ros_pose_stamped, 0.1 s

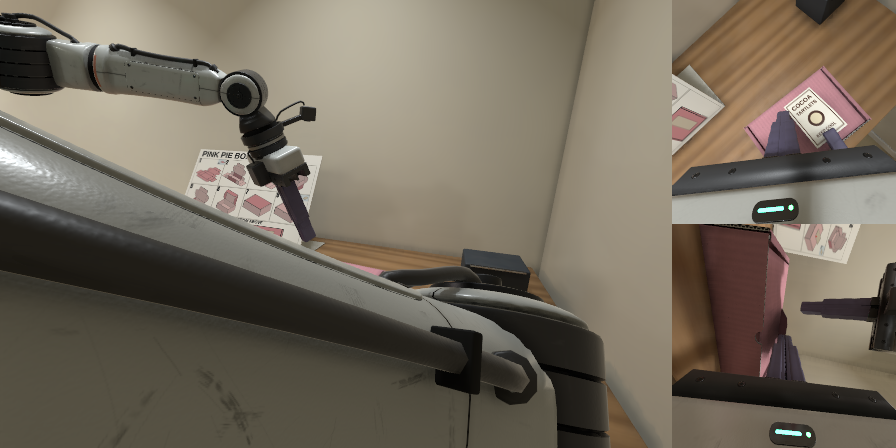R 562 -96 104, 99 -5 -14, 14 1 99, 0. L 637 -38 136, 39 -18 -90, -43 -90 0, 0. Base. Camera 158 -382 301, 84 49 -24, 52 -86 4
right_pose: {position: {x: 0.5622, y: -0.0963, z: 0.1042}, orientation: {x: 0.542, y: 0.524, z: 0.446, w: 0.481}}
right_gripper: {position: 0.0002}
left_pose: {position: {x: 0.6368, y: -0.0383, z: 0.1360}, orientation: {x: 0.951, y: -0.215, z: 0.217, w: 0.048}}
left_gripper: {position: 0.0000}
base: {forward: 0.0000, left: 0.0000, turn_left: 0.000}

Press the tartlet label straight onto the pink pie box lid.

right_pose: {position: {x: 0.5580, y: -0.0967, z: 0.0941}, orientation: {x: 0.543, y: 0.525, z: 0.447, w: 0.480}}
right_gripper: {position: 0.0000}
left_pose: {position: {x: 0.6466, y: -0.0731, z: 0.1315}, orientation: {x: 0.951, y: -0.214, z: 0.219, w: 0.048}}
left_gripper: {position: 0.0002}
base: {forward: 0.0001, left: 0.0000, turn_left: 0.000}
